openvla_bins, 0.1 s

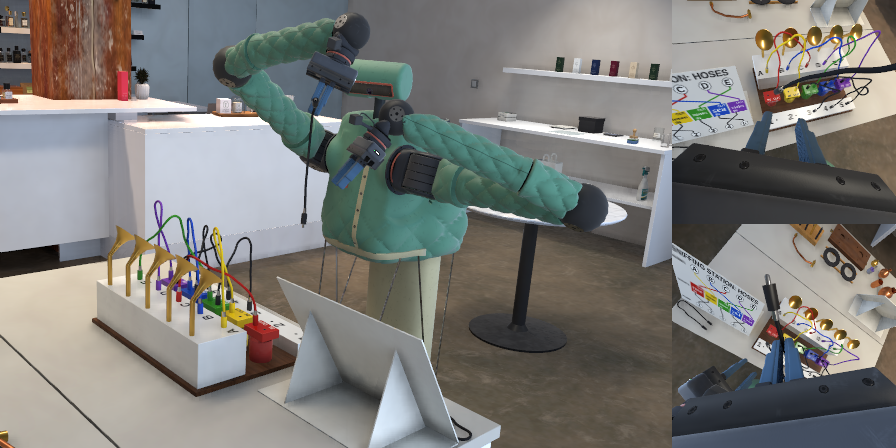R -49 -265 1681, -41 90 -15, -91 -42 -4, 5. L 9 -103 1769, -66 75 -1, -30 -26 92, 34. Base. Camera 780, 6 -97 -25

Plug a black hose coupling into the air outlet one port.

128 128 128 128 128 128 0 128 128 128 128 128 128 78 128 128 128
